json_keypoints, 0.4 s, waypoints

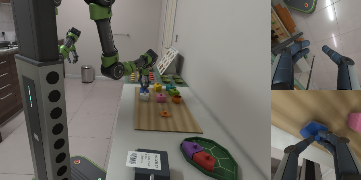R 518 -209 913, -2 -11 -99, -17 -98 11, 5, tips 0 -10 145, 12 13 146, -12 10 146. L 348 414 1012, 2 -10 -99, -18 98 -10, 31, tips 0 25 146, 12 -24 146, -12 -24 146. Base. Camera -536 -914 1353, 75 56 -35, 61 -79 6
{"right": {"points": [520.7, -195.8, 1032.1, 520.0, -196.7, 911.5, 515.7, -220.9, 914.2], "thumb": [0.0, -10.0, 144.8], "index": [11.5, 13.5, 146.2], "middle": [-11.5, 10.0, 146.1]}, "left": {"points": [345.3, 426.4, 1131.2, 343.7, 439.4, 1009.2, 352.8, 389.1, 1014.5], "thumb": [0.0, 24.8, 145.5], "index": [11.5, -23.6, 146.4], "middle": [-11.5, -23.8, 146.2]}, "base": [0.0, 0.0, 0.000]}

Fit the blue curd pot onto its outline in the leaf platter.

{"right": {"points": [512.6, -216.2, 1088.7, 511.1, -219.3, 968.3, 506.0, -238.5, 970.5], "thumb": [0.0, -2.1, 141.8], "index": [11.5, 6.6, 144.0], "middle": [-11.5, 4.1, 144.0]}, "left": {"points": [344.5, 426.2, 1130.7, 343.1, 439.6, 1008.7, 352.5, 388.7, 1014.1], "thumb": [0.0, 25.5, 145.3], "index": [11.5, -23.9, 146.4], "middle": [-11.5, -22.6, 146.1]}, "base": [0.0, -0.1, 0.001]}
